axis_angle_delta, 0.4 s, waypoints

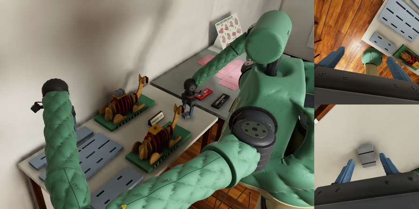R 442 -634 46, -1 0 -100, -76 65 0, 66. L 718 306 513, 0 0 -100, 0 -100 0, 110. Base. Camera 156 990 1296, 24 -77 -59, -94 -32 4

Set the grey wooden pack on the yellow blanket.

right position: 0.0 0.3 -2.4; rotation: 0.16 -0.67 0.72 0.7
left position: 0.0 0.0 0.0; rotation: -0.99 0.13 0.05 0.1
base: 0.0 0.0 0.0
